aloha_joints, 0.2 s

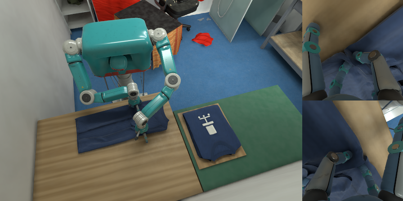R joints 54 3 -67 94 -130 103 163, 311 50 16, 1 -1 -100, -28 96 -2, 23, tips 0 -10 124, 93 0 111, 0 26 123, -97 0 108. L joints 74 21 -78 65 -101 77 -17, 518 73 14, 0 0 -100, 26 -97 0, 2, tips 0 9 121, 78 0 121, 0 -6 118, -79 0 120. Torso joints 434. Base. Camera 925 61 1132, -50 9 -86, 18 98 0
[1.295, 0.371, -1.369, 1.130, -1.762, 1.340, -0.294, 0.02, 0.000, 0.009, 0.121, 0.078, 0.000, 0.121, 0.000, -0.006, 0.118, -0.079, 0.000, 0.120, 0.949, 0.057, -1.161, 1.643, -2.270, 1.800, 2.851, 0.18, 0.000, -0.010, 0.124, 0.093, 0.000, 0.111, 0.000, 0.026, 0.123, -0.097, 0.000, 0.108, 0.434, 0.000, 0.000, 0.000]

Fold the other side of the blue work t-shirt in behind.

[1.292, 0.368, -1.373, 1.124, -1.765, 1.337, -0.297, 0.00, 0.000, -0.016, 0.100, 0.077, 0.000, 0.121, 0.000, 0.025, 0.089, -0.077, 0.000, 0.121, 0.946, 0.055, -1.165, 1.635, -2.271, 1.794, 2.848, 0.09, 0.000, -0.003, 0.120, 0.096, 0.000, 0.109, 0.000, 0.017, 0.120, -0.096, 0.000, 0.108, 0.433, 0.000, 0.000, 0.000]
